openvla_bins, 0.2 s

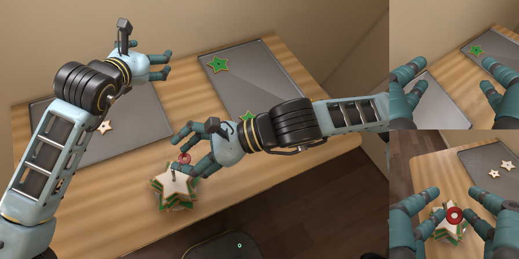R -26 53 449, -84 28 45, -6 -89 45, 36, tips 19 -26 131, 19 26 131, -19 20 133, -19 -19 133. L -107 -174 515, 26 -50 82, 94 31 -11, 71, tips 19 44 131, 19 -43 131, -19 -46 131, -19 46 131. Base. Camera 668, 4 -45 -89

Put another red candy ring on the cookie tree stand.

128 128 128 128 128 128 82 128 128 128 128 128 128 128 128 128 128 128 128 128 128 128 128 128 128 162 128 128 128 128 128 128 128 128 128 128 128 128 128 128 128
